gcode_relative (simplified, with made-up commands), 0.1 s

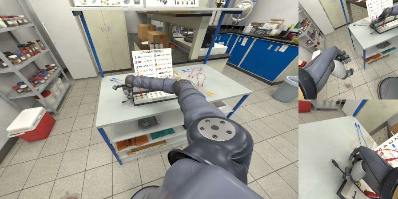R 664 -378 47, -1 0 -100, 97 -26 -1, 15, tips 17 26 107, 17 68 108, 7 43 74, -10 41 66, -22 39 59. L 501 201 302, -17 -29 -94, -87 50 0, 26, tips 15 -26 124, 21 -67 125, 4 -67 125, -12 -68 122, -28 -70 109. Base. Head -46 42. Camera 109 -60 570, 52 -53 -67, -72 -70 0

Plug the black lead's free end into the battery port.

T1 G91 G1 X0.3 Y0.1 Z-1.6 A0.0 B0.0 C0.0 S14.9
